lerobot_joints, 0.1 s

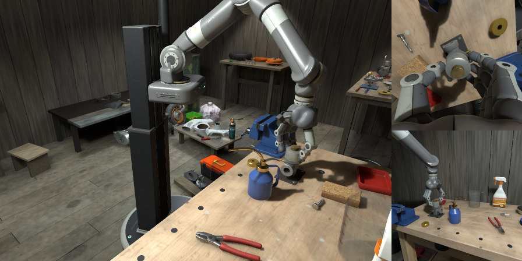R joints 0 46 -33 94 16 58 170, 599 -237 108, 0 0 -100, -62 78 0, 56, tips 0 -39 176, 30 35 178, 0 41 179, -30 35 178. Torso joints 863. Camera 501 -1148 558, -26 87 -41, 96 29 1
{"j1.pos": 0.1, "j2.pos": 45.9, "j3.pos": -33.0, "j4.pos": 94.1, "j5.pos": 15.7, "j6.pos": 58.0, "j7.pos": 170.2, "grip.pos": 37, "thumb_x.pos": 0.0, "thumb_y.pos": -38.7, "thumb_z.pos": 176.3, "index_x.pos": 30.3, "index_y.pos": 35.1, "index_z.pos": 177.9, "middle_x.pos": 0.0, "middle_y.pos": 40.9, "middle_z.pos": 178.9, "ring_x.pos": -30.3, "ring_y.pos": 35.4, "ring_z.pos": 177.8, "t1.pos": 862.8}

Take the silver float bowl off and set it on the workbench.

{"j1.pos": -0.9, "j2.pos": 46.5, "j3.pos": -34.6, "j4.pos": 94.0, "j5.pos": 17.1, "j6.pos": 58.5, "j7.pos": 165.9, "grip.pos": 25, "thumb_x.pos": 0.0, "thumb_y.pos": -18.2, "thumb_z.pos": 169.7, "index_x.pos": 30.3, "index_y.pos": 27.2, "index_z.pos": 175.9, "middle_x.pos": 0.0, "middle_y.pos": 28.2, "middle_z.pos": 175.9, "ring_x.pos": -30.3, "ring_y.pos": 27.6, "ring_z.pos": 175.9, "t1.pos": 862.3}
